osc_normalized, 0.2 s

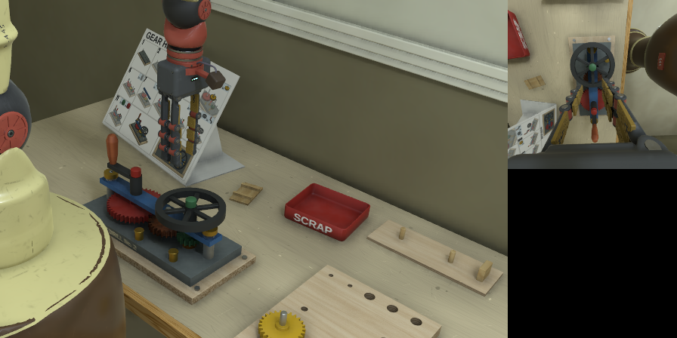R 459 6 249, -1 0 -100, -99 11 1, 42. Base. Camera -412 -665 823, 76 44 -48, 54 -84 8

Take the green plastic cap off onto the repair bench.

[-0.019, -0.105, -0.155, 0.000, 0.000, 0.000, 0.37, 0.000, 0.000, 0.000]
